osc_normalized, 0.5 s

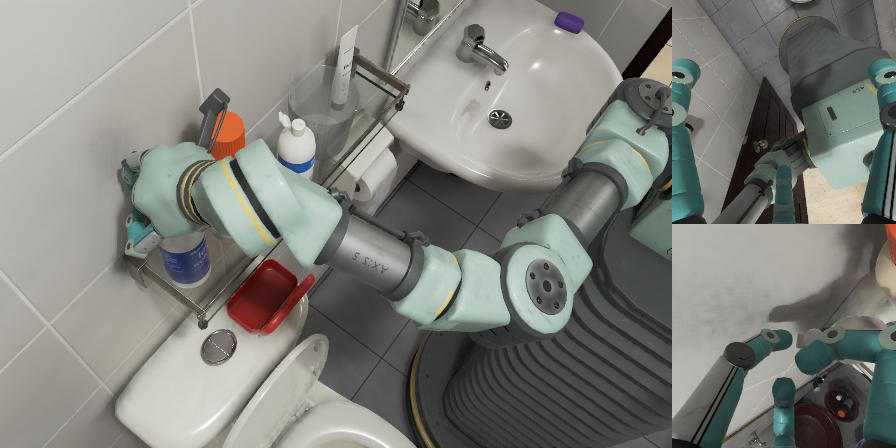R 528 -628 1335, -1 -72 -70, 0 70 -72, 9, tips 0 0 146, 16 9 109, -17 10 108. L 307 87 1505, 0 0 -100, 0 -100 0, 142, tips 0 82 147, 71 -41 147, -71 -41 147. Camera 726 -290 1955, -42 -20 -88, -59 80 10

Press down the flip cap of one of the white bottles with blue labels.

[-0.030, 0.047, -0.142, 0.000, 0.000, 0.000, 0.87, 0.000, 0.000, 0.000, 0.000, 0.000, 0.000, 0.000, 0.000, 0.000, 0.000, -0.002, 0.000, 0.000, 0.000, 0.000, -1.00, 0.000, 0.000, 0.000, 0.000, 0.000, 0.000, 0.000, 0.000, 0.000]
